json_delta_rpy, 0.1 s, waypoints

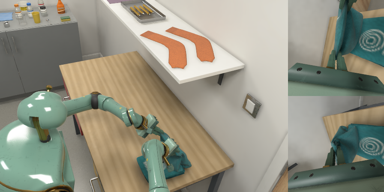R 646 -77 183, 73 21 -65, -66 -1 -75, 8. L 632 59 185, 75 -14 -65, -66 -2 -75, 7. Base. Camera 159 -724 1142, 34 71 -62, 91 -40 3

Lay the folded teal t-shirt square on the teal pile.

{"right": {"position": {"x": -12.1, "y": -1.4, "z": -14.1}, "rotation": {"roll": 0.1, "pitch": -2.7, "yaw": -1.4}, "grip": 0.05}, "left": {"position": {"x": -11.7, "y": -0.6, "z": -14.3}, "rotation": {"roll": 0.0, "pitch": 1.7, "yaw": 0.0}, "grip": 0.05}, "base": {"forward": 0.0, "left": -0.6, "turn_left": 0.0}}
